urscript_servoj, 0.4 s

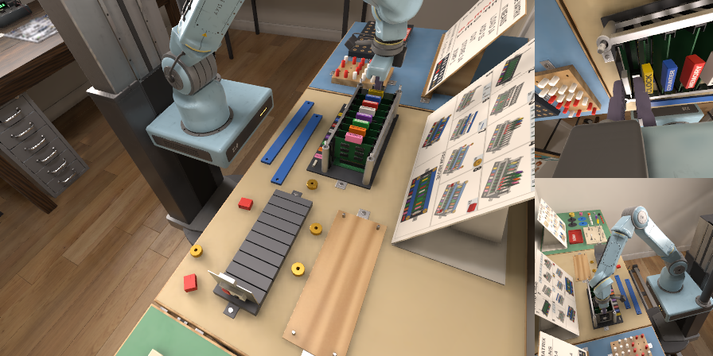R joints 10 37 42 104 -47 60 31, 526 169 107, -1 1 -100, -1 -100 -1, 13. Torso joints 459. Base. Camera 630 -546 567, -37 53 -76, 88 46 -11
servoj([0.1683, 0.6487, 0.7379, 1.8143, -0.8133, 1.0493, 0.5435])
rq_move(209)
set_torso([0.459])
set_base([0.000, 0.000, 0.0000])

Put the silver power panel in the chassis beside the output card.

servoj([0.2614, 0.5757, 0.7632, 1.8360, -0.7684, 1.0906, 0.4314])
set_base([0.000, 0.000, 0.0001])
